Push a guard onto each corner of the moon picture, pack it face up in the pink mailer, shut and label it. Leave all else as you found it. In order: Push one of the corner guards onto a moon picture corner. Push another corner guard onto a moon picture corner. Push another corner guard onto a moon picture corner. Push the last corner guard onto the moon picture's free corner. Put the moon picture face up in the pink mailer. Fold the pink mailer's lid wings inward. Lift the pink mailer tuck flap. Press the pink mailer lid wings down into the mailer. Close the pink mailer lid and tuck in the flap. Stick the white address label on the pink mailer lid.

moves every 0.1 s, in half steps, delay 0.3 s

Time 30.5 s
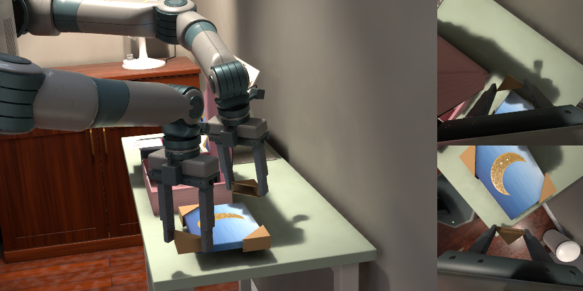C516 R477630525499600500584501445076e421541466 L507630591511598516583500445076e468538656

R506542517 L492542501
R510536519 L491538495
R512522520 L488524486
R511510524 L484510482
R513500526 L481502477
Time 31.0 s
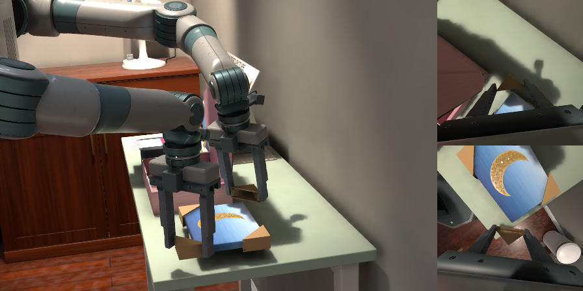C516 R478636527500600500584500446076e422545468 L506636591510598516584500446076e467542655

R514498528500498500500 L481498475e493500475
R516498528 L481498475e493500473
R516498530 L481498473e494500471
R516496530 L479498473
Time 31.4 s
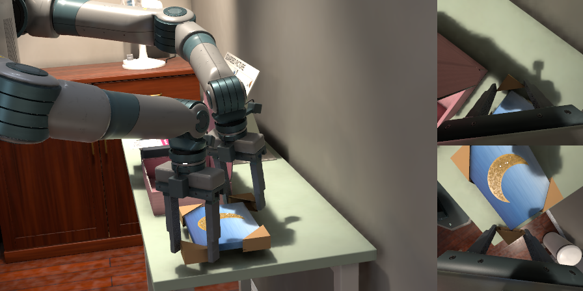C516 R479638531500600500584500446076e426546471 L504637588510598516584500446076e466543652

R514496530 L481498475500498500500
R514496520 L482496484
R511498509 L485498494
R503496504500498498500 L492498497
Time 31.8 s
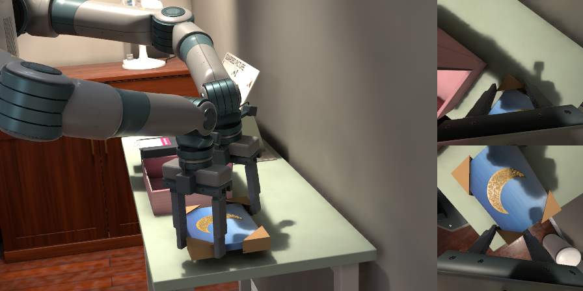C516 R483638536499600500584500446076e430547474 L501637583510598517584500446076e466543648

R496496503 L498498500
L500498498
L500496500
hold
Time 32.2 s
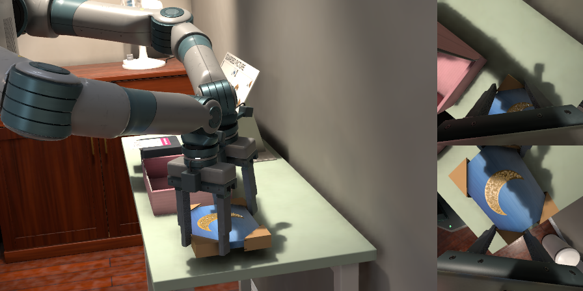C516 R484638536499600499585500447076e430547475 L500637583510598517585500447076e466543647

hold
R497498504500500500520 L498496500498500500519
hold
hold
hold
